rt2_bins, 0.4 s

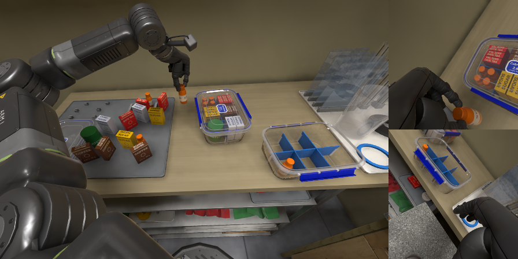R 459 -398 1022, 0 0 -100, 50 86 0, 96, tips 15 -12 123, 21 106 124, 4 106 125, -13 107 122, -28 104 102. L 489 370 1041, -2 0 -100, -99 -13 2, 12, tips 14 -22 125, 21 -53 125, 6 -43 74, -10 -40 66, -22 -39 60. Base. Head 34 43. Camera 99 46 1340, 55 40 -73, 55 -83 -4

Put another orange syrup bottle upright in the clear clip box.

0 128 128 128 128 128 128 0 128 128 128 128 128 128 128 128 128 128 128 128 128 128 128 126 39 128 129 130 126 255 128 128 128 128 128 128 128 128 128 128 128 128 128 128 128 128 128 128 128 128
